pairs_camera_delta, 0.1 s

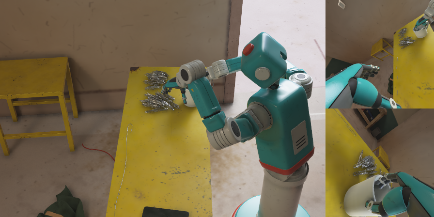R 136 -82 2006, -11 67 73, -93 -34 16, 30, tips 10 11 82, 15 51 83, 4 50 83, -7 27 44, -14 26 39. L 45 -40 1519, 3 76 65, 67 47 -57, 63, tips 10 8 81, 14 -69 82, 3 -70 83, -8 -70 80, -19 -69 68. Camera 1857, -2 -76 -65

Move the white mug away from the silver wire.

R: position x=-1 y=-18 z=-19 rotation rx=+0.0 ry=-0.1 rz=+0.0 grip=-1 thumb thumb_x=+0 thumb_y=+1 thumb_z=+0 index index_x=+0 index_y=+0 index_z=+0 middle middle_x=+0 middle_y=+0 middle_z=+1 little little_x=+0 little_y=+0 little_z=+0 | L: position x=+0 y=+0 z=+0
